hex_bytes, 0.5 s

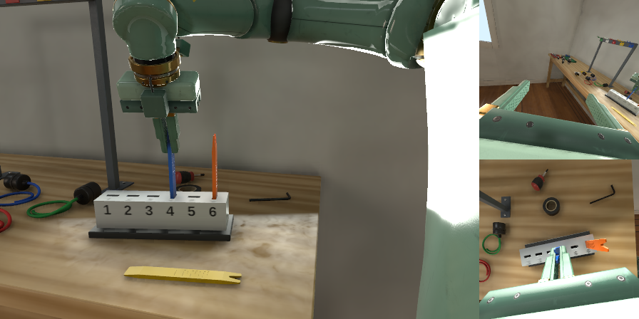R -116 111 534, 1 91 41, 100 0 -5, 5. L -197 -35 -158, -76 16 63, 64 2 76, 110. Camera 266, 0 25 97, 100 0 0

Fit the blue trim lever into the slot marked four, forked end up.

7A18028D7800800800FFE800800800800800800000
